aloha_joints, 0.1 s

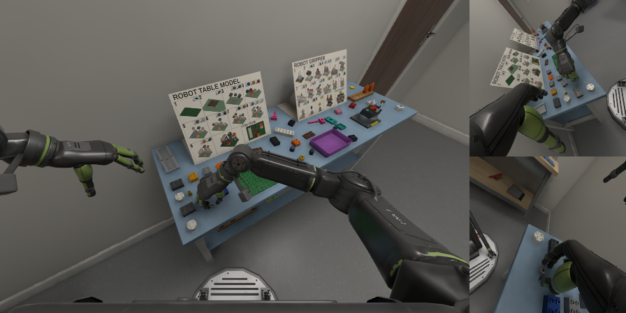R joints 57 17 -76 96 79 -65 -36, 364 80 850, 1 0 -100, -26 96 -1, 21, tips 15 29 125, 24 65 125, 6 65 125, -10 40 66, -21 39 59. L joints 79 96 -71 129 108 -61 -19, 337 304 1039, 0 0 -100, -63 77 0, 96, tips 15 12 123, 21 -106 124, 4 -106 125, -13 -107 122, -28 -104 102. Torso joints 435. Base. Head 0 49. Camera 100 3 1401, 66 0 -75, 0 -100 0
[1.387, 1.670, -1.233, 2.250, 1.880, -1.068, -0.337, 1.00, 0.015, 0.012, 0.123, 0.021, -0.106, 0.124, 0.004, -0.106, 0.125, -0.013, -0.107, 0.122, -0.028, -0.104, 0.102, 0.992, 0.295, -1.326, 1.668, 1.380, -1.129, -0.628, 0.22, 0.015, 0.029, 0.125, 0.024, 0.065, 0.125, 0.006, 0.065, 0.125, -0.010, 0.040, 0.066, -0.021, 0.039, 0.059, 0.435, 0.000, 0.000, 0.000, 0.000, 0.851]

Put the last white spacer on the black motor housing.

[1.387, 1.670, -1.233, 2.250, 1.880, -1.068, -0.337, 1.00, 0.015, 0.012, 0.123, 0.021, -0.106, 0.124, 0.004, -0.106, 0.125, -0.013, -0.107, 0.122, -0.028, -0.104, 0.102, 0.980, 0.291, -1.332, 1.652, 1.373, -1.118, -0.640, 0.22, 0.015, 0.029, 0.125, 0.024, 0.065, 0.125, 0.006, 0.065, 0.125, -0.010, 0.041, 0.066, -0.021, 0.039, 0.059, 0.435, 0.000, 0.000, 0.000, -0.002, 0.850]
